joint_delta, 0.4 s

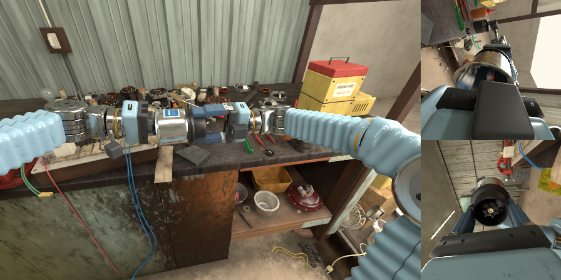R joints 7 6 10 103 72 81 155, 445 -55 191, 0 100 2, 12 2 -99, 70. L joints 10 7 28 100 60 62 -23, 451 -13 195, 7 -98 -19, -31 -20 93, 20. Torso joints 255. Camera 59 -16 416, 81 -15 -57, -18 -98 0

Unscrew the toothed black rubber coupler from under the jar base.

R489499508502495483504490 L481512502490480504639490
